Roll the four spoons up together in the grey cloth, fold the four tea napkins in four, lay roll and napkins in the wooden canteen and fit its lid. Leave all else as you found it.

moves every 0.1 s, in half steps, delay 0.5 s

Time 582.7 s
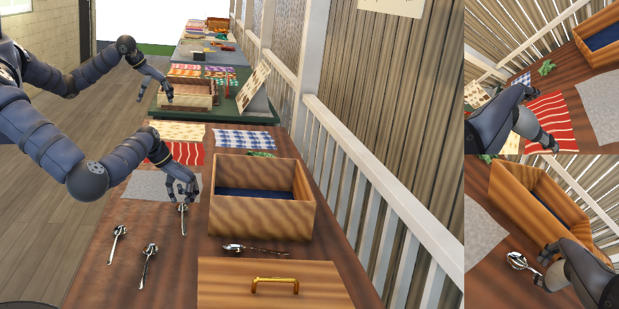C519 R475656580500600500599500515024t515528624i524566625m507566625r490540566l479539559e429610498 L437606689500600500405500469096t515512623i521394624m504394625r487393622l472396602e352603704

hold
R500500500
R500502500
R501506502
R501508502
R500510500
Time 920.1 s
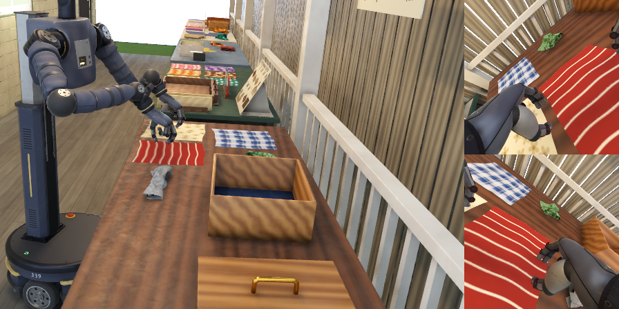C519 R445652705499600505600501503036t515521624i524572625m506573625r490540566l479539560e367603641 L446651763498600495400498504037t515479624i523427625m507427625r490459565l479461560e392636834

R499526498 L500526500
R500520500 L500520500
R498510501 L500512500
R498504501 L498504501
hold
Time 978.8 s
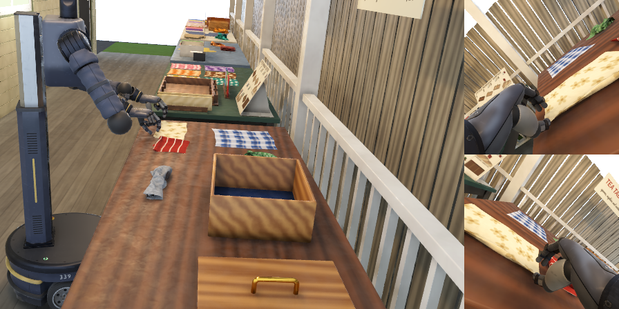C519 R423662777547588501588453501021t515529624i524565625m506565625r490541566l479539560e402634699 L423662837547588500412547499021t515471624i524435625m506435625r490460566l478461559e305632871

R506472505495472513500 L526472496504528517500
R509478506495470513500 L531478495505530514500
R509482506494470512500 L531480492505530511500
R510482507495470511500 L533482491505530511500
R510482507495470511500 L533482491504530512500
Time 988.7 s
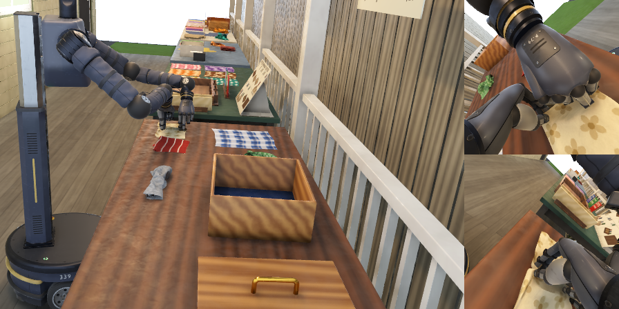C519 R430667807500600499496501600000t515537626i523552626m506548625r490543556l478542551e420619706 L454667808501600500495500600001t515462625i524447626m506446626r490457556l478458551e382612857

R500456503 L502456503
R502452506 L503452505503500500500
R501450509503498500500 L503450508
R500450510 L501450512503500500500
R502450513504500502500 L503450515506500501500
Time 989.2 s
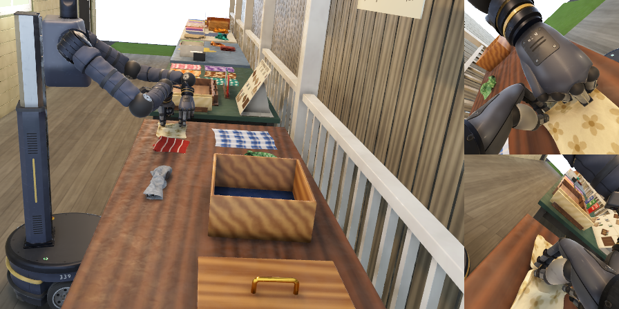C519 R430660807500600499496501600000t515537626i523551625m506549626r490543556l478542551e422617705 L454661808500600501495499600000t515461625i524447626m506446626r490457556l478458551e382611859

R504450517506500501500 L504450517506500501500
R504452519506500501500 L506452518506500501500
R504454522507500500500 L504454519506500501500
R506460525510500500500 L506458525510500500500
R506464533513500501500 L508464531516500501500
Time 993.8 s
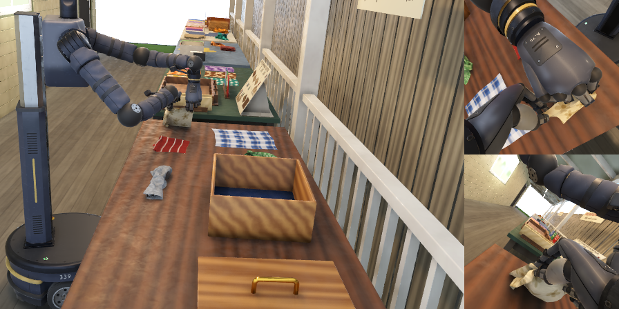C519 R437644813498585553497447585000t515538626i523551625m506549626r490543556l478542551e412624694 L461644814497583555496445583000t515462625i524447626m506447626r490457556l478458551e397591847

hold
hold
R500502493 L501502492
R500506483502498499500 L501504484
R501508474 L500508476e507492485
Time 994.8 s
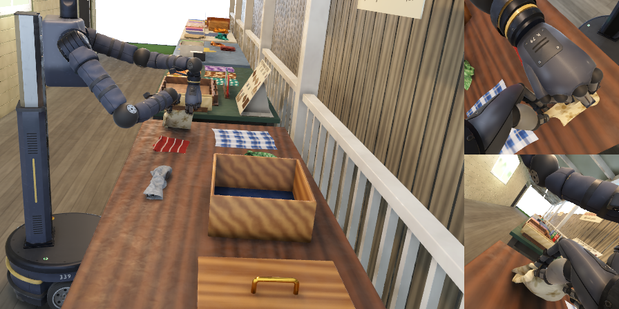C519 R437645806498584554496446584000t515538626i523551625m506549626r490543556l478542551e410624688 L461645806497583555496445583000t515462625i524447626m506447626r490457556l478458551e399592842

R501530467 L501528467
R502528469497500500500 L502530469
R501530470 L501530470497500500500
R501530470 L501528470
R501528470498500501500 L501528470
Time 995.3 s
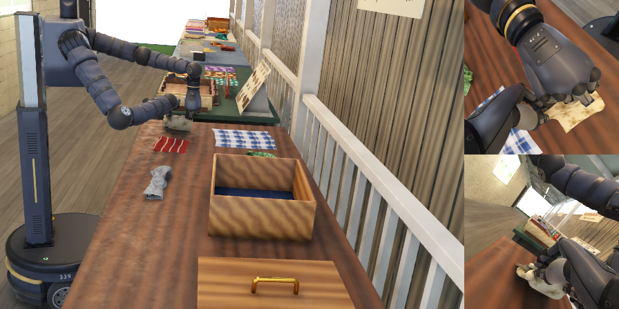C519 R438649796498584554496446584000t515538626i523551625m506549626r490543556l478542551e406624681 L462649797497583555496445583000t515462625i524447626m506447626r490457556l478458551e401589835

R502526472497500500500 L502526472
R501522477 L501522474499500498500
R502518482 L500518480
R501514487498500501500 L501512487
R500510490 L501508492
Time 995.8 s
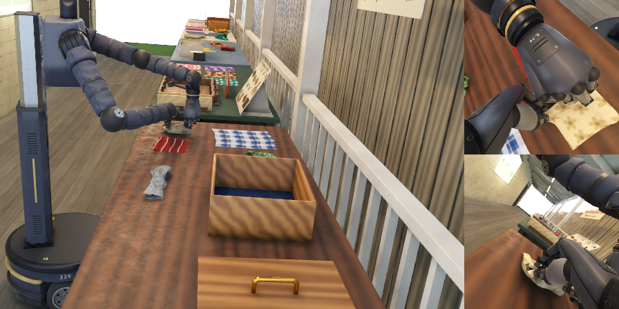C519 R438657787498585553496447585000t515538626i523551625m506549626r490543556l478542551e401625676 L462657788497585553496447584000t515462625i524447626m506447626r490457556l478458551e401592826

R498506494 L501504494498500501500
R499502498
L500500500
hold
hold
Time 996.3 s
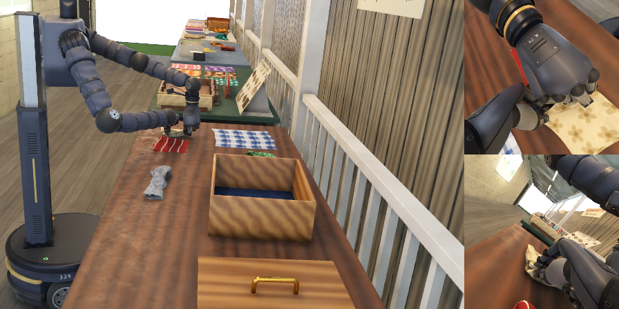C519 R439663781498586551496449586000t515538626i523551625m506549626r490543556l478542551e397625673 L462663782498585553496447585000t515462625i524447626m506447626r490457556l478458551e400594817

hold
Rt502520493i499492497m499494496r500500501 Lt501481493i497509496m500508495
Rt501508496i500501499m500502498r500499504l501498502 Lt501492496i499501498m500500497r500500503l501501503
Rt500496498i501510500m500512499r500498508l500499505 Lt500505499i500491500m500491499r500504506l501503505
Rt500491499i500513500m500515500r500498506l501498505 Lt500510499i500489499m500489499r500503509l500502504
Rt500487500i500512500m500515501l500499504 Lt499512500i499489499m500490500l500501503
Rt500492501i500506500m500507501r500500502l500500502 Lt500508500i500494499m500495500l500500502
Rt500497500r500500502l500500502 Lt500503500i500498500r500500502
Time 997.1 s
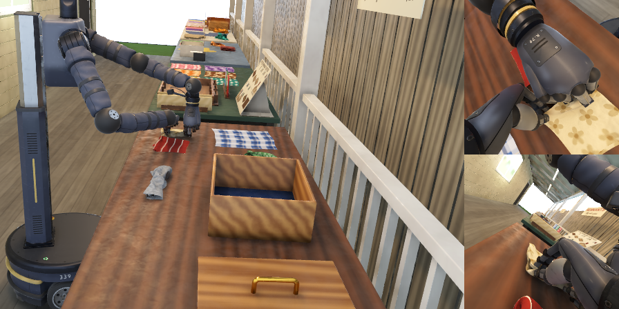C519 R439664780498586551496449586000t515538626i523551625m506549626r490543556l478542551e397625673 L462664781497585552496448585000t515462625i524447626m506447626r490457556l478458551e400594816

Rm500499500r500500502 Lr500500501l500500502
Rr500500502l501499502 Lt500499500
Rl500500502 Ll500500502
hold
Rl500500501 Ll501500501
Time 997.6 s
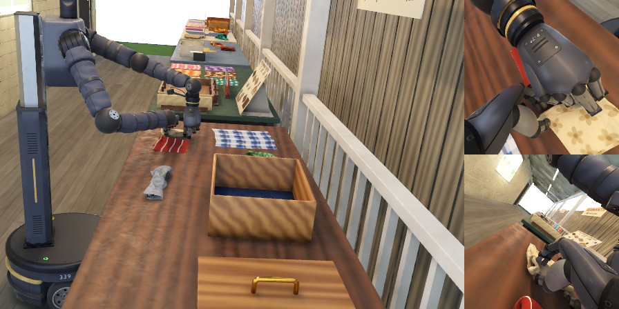C519 R438664780497586551496449586022t515528624i524565625m506566625r490540563l478540557e397625673 L463664781497585552496448585022t515472624i524435625m506435625r490460565l478461557e400594816

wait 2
R499492498497500500500 L499492498497500500500
R499482496494500499500 L499482496494500499500
R499474496490500500500 L500474497492500499500
R499466498484500499500 L500468500486500498500
R500456503477500499500e544456493 L501458504477500499500e503490559
R499452508473500500500e551452503 L500452510472500498500e500490569
R501452504470506499500 L501452522469494498500e490500576
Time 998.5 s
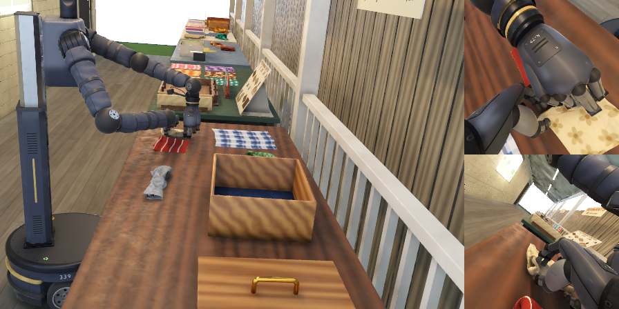C519 R438664780497586551496449586021t515529624i524565625m506565625r490540566l478539560e397625672 L462664781497585552496448585021t515471624i524435625m506435625r490460566l479461559e400594817

R502456496471514501500 L502456533470486497500e484506580
R503466488475524503500 L504466544475478496500
R504474482481528504500 L504476551480474497500
R505480479485530503500 L506482553485472496500
R506484478487532502500 L507484554485470496500
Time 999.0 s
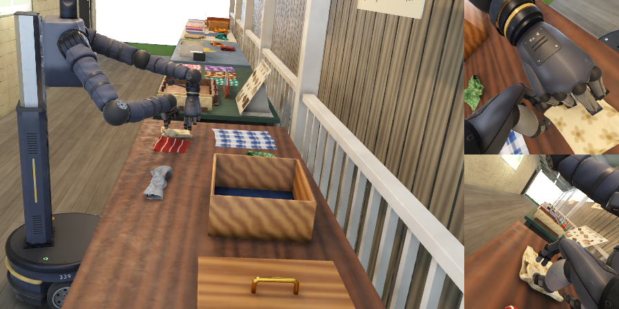C519 R438653780498594535496465594021t515529624i524565625m506565625r490540566l478539560e407615671 L463653781499593537495463593021t515471624i524435625m506435625r490460566l479461559e401592830

R510486480488532504500 L507486554487468495500
R513486483488532504500 L506488553488468497500
R516488488490530503500 L508490549490468497500
R521492492492528503500 L508492546492468496500
R528494495494528502500 L507496541493468497500
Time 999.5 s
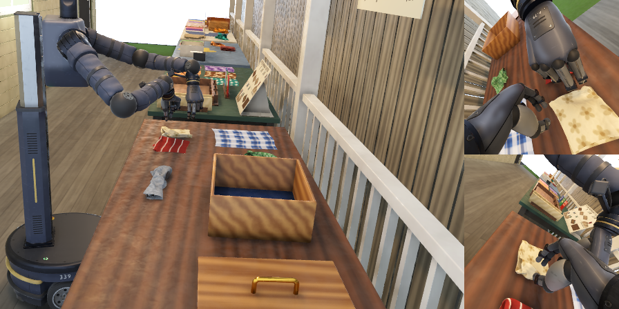C519 R440645775501599513517487598021t515529624i524565625m506565625r490540566l478539560e412608670 L464645792498599515475485596021t515471624i524435625m506435625r490460566l479461559e395595851

R532496499496526501500 L508498539494468499500
R535498504496526501500 L508496536496466498500
R539500506497526500500 L507498534499466498500e483496524
R541500510500524500500 L508502531500466500500e487494519
R543500511500524500500 L509502530500466500500
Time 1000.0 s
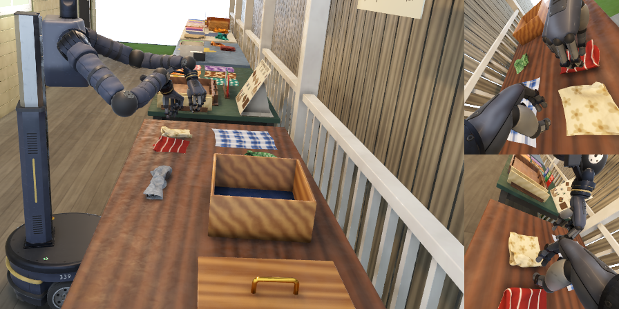C519 R444642771501600503545497589021t515529624i524565625m506565625r490540566l478539560e413608671 L466641806500600503446497584021t515471624i524435625m506435625r490460566l479461559e387597864

R544502510500524500500 L509502530500466500500
R544502510500524500500 L508502529500466500500
R543502511499524498500 L507504530500466500500
R543502511499524498500 L507504530500466500500
R545502512500524500500 L508502529500466500500
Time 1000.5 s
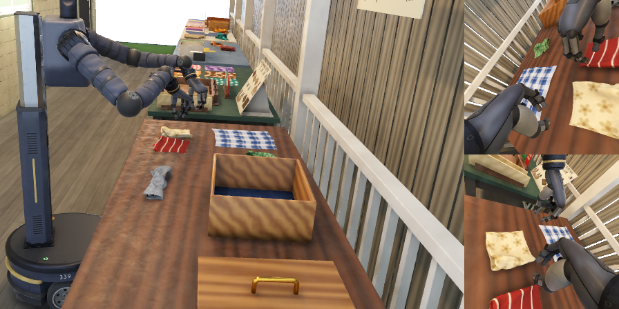C519 R454641772500600500566500575021t515529624i524565625m506565625r490540566l478539560e416609677 L468641816500600500422500562021t515471624i524435625m506435625r490460566l479461559e382597871

R545502512500524500500 L509502530500466500500
R544502510499524498500 L509502530500466500500
R543502511499524498500 L508502529500466500500
R543502511502522499500 L508502529502468499500
R543502511502522499500 L508502529502468499500
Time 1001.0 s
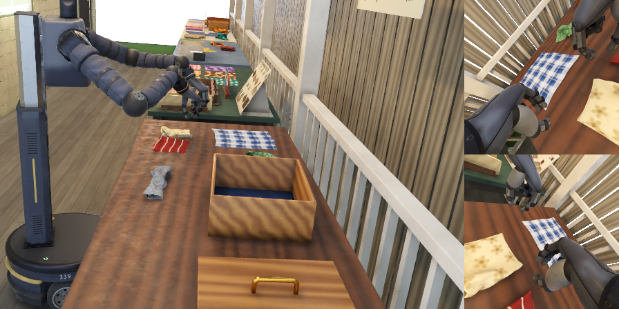C519 R467642775500600500582500557021t515529624i524565625m506565625r490540566l478539560e420611686 L471642824500600500406500533021t515471624i524435625m506435625r490460566l479461559e379598874

R539502509499522498500 L506502525500470500500e506496498
R530502508499518498500 L505502521500476500500
R525500507500514500500e510490520 L504500517500482500500
R518500504500510500500 L503498510500486500500
L502500506
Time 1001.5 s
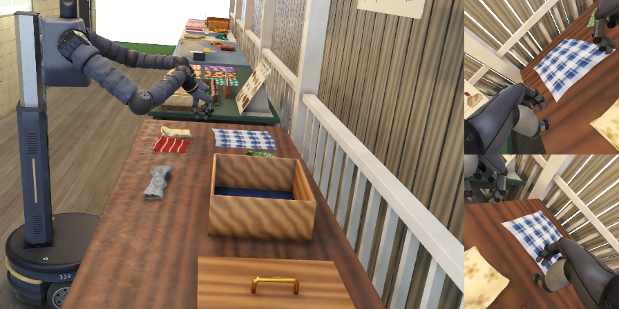C519 R478642778500600500592500539021t515529624i524565625m506565625r490540566l478539560e423612697 L473642832500600500400500504021t515471624i524435625m506435625r490460566l479461559e379599873

L501500502
hold
hold
B501500500
B508500495
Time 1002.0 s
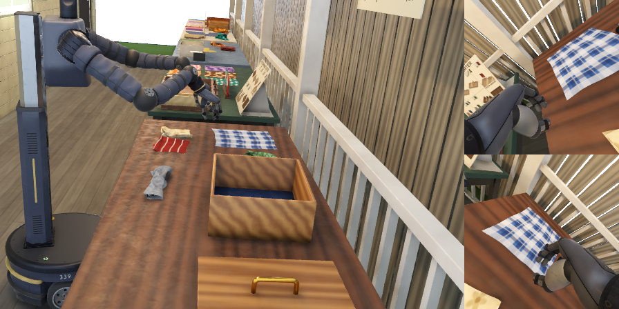C519 R487643780500600500597500523021t515529624i524565625m506565625r490540566l478539560e426610704 L475643838501600500402501481021t515471624i524435625m506435625r490460566l479461559e380599873

B521500485
B536499475
R512508499 L509508499 B547499467
R510506497 B553498464
L503502498 B554498463
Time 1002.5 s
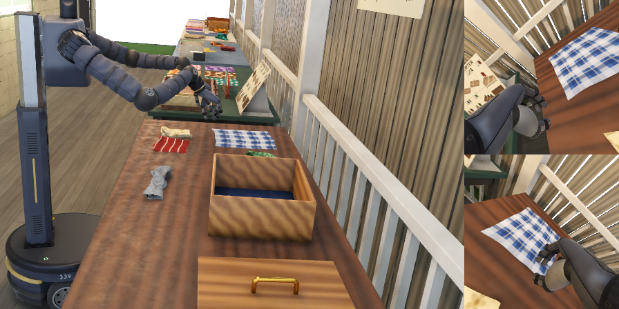C519 R488643780500600500598500522021t515529624i524565625m506565625r490540566l478539560e426610704 L475643838501600500402501479021t515471624i524435625m506435625r490460566l479461559e380599873

B550498466
B541499472
R496498501 B530499480
B516500490
R492496503 L492496503
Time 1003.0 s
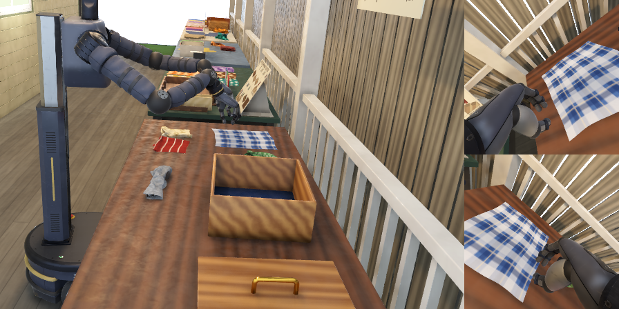C519 R512643767500600500599500510021t515529624i524565625m506565625r490540566l478539560e439610700 L506643826500600500400500490021t515471624i524435625m506435625r490460566l479461559e410599872

R492494503
L494494502
hold
hold
hold
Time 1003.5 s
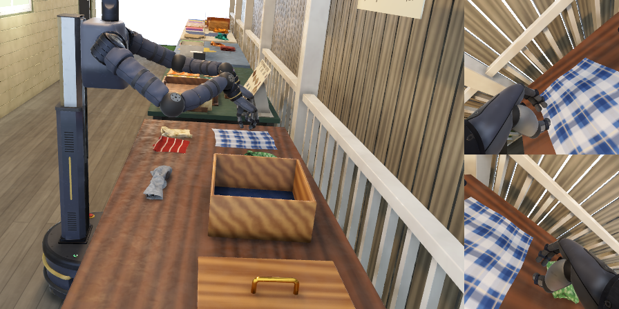C519 R528644756500600500600500503021t515529624i524565625m506565625r490540566l478539560e452610694 L527644816500600500400500498021t515471624i524435625m506435625r490460566l479461559e440599868

hold
R498500501t500499500i500501500m500502500 L497500502t500502500i500498500m500498500
R502510506t500493500i500507500m500507500 L499510506500498500500t500508500i500493500m500493500
R504520512500498500500 L500520510
R507530517500496500500 L499530516500496500500
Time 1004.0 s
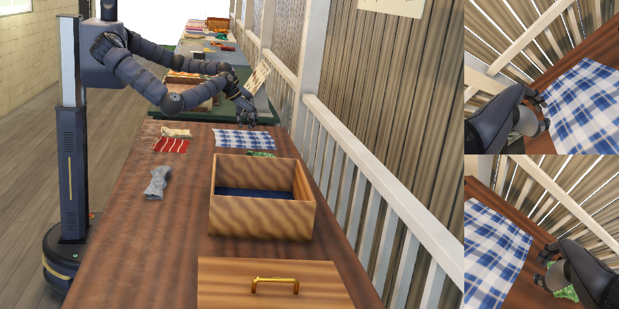C519 R528643756500600500600500503021t515529624i524565625m506565625r490540566l478539560e452610694 L526643816500600500400500498021t515471624i524435625m506435625r490460566l479461559e439599868

R507536520500494500500 L496536522501494502500
R507542524500494500500 L496544525500494503500
R509548526501496502500 L497548524498494501500
R508550521501496502500 L498550521500494500500
R505548514 L499548516
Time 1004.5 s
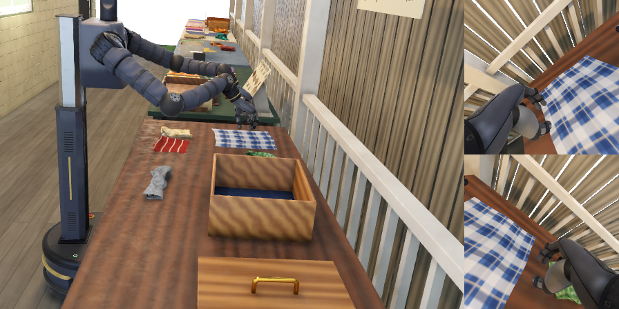C519 R528646758500600500600500504033t515523624i524571625m506571625r490540566l478539560e452611695 L526646818500600500400500497034t515478624i524429625m506429625r490460566l479461559e438600868

R503540508 L497542507
R501534502 L498532501
R498526501 L500524500
R498516501 L500516500
R500506500 L499508498
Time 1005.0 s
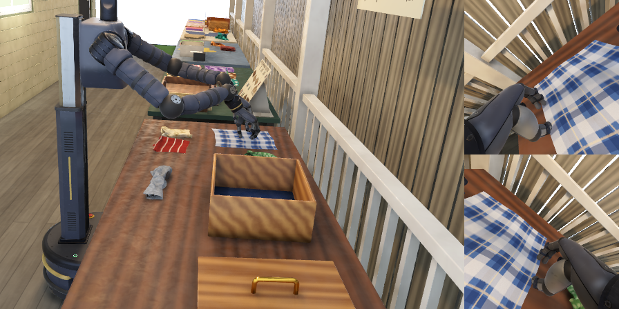C519 R530659764499600500600501508035t515522624i524572625m506572625r490540566l478539560e452614702 L525659824499600500400499491036t515479624i524428625m506428625r490460566l479461559e435605869

hold
hold
hold
L500500500
R500502500 L500502500
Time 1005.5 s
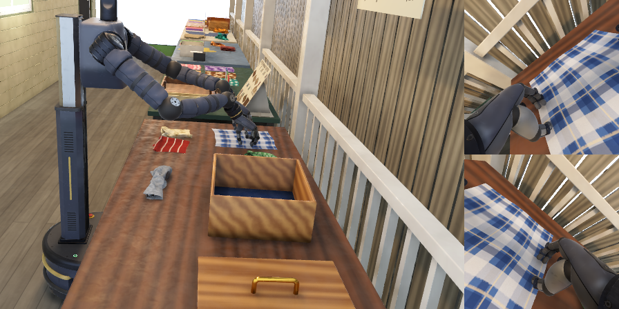C519 R530666765499600500600501509035t515522624i524572625m506572625r490540566l478539560e450617704 L525666825499600500400499491036t515479624i524428625m506428625r490460566l479461559e434608868

R500504500 L500506500
L500508500
R500502500 L500506500
R500502500 L500506500
R500504500 L500508500
R500504500
R500504500 Li500500501
Lt500499501i500499501
